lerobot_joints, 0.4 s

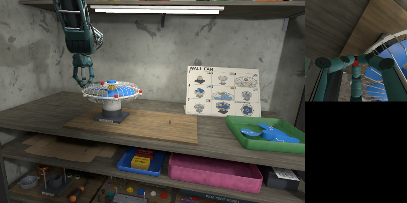R joints -64 37 65 36 -90 112, 255 487 166, 2 -4 -100, 72 -69 4, 8, tips 0 -12 151, 10 6 151, -11 6 151. Torso joints 835. Base. Camera 13 -514 370, 53 81 -27, 84 -54 5
{"j1.pos": -63.7, "j2.pos": 37.3, "j3.pos": 64.7, "j4.pos": 35.7, "j5.pos": -89.6, "j6.pos": 111.7, "grip.pos": 5, "thumb_x.pos": 0.0, "thumb_y.pos": -12.2, "thumb_z.pos": 150.8, "index_x.pos": 9.8, "index_y.pos": 5.7, "index_z.pos": 150.9, "middle_x.pos": -11.2, "middle_y.pos": 6.5, "middle_z.pos": 150.8, "t1.pos": 834.7, "forward.pos": 0.0, "left.pos": 0.0, "turn_left.pos": 0.0}

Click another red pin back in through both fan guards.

{"j1.pos": -63.6, "j2.pos": 37.4, "j3.pos": 64.5, "j4.pos": 35.7, "j5.pos": -89.7, "j6.pos": 111.6, "grip.pos": 8, "thumb_x.pos": 0.0, "thumb_y.pos": -15.1, "thumb_z.pos": 151.3, "index_x.pos": 11.3, "index_y.pos": 6.4, "index_z.pos": 151.2, "middle_x.pos": -13.4, "middle_y.pos": 7.9, "middle_z.pos": 151.2, "t1.pos": 834.5, "forward.pos": 0.1, "left.pos": 0.0, "turn_left.pos": 0.0}
